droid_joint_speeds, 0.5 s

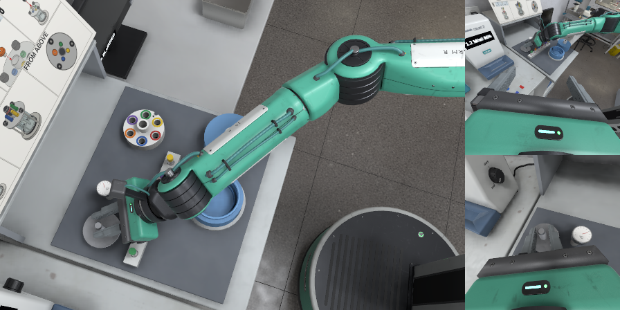R joints 74 -1 -87 50 38 -38 -132, 852 122 53, 73 32 -60, 41 -91 1, 25. L joints 21 53 15 101 -73 87 -43, 560 427 268, 43 -80 -43, -88 -47 0, 110. Torso joints 691. Camera 629 253 909, 1 -36 -93, -97 -21 7

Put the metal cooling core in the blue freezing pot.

[0.04, 0.04, 0.01, 0.10, 0.00, -0.07, 0.02, 0.91, 0.00, 0.00, 0.00, 0.00, 0.00, 0.00, 0.00, 0.00, 0.000]
